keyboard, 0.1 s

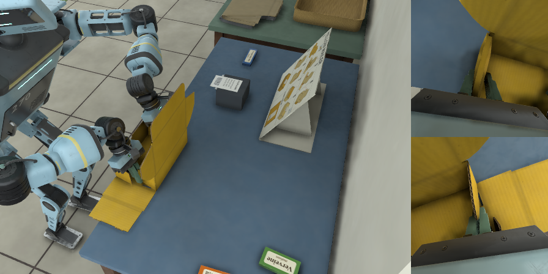R -223 957 710, 34 91 -23, -52 -2 -86, 3. L -140 938 906, 40 90 -17, -36 -2 -93, 24. Base. Camera 1755, 0 73 68, 100 1 0

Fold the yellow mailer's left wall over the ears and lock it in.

R> x3 L> x8
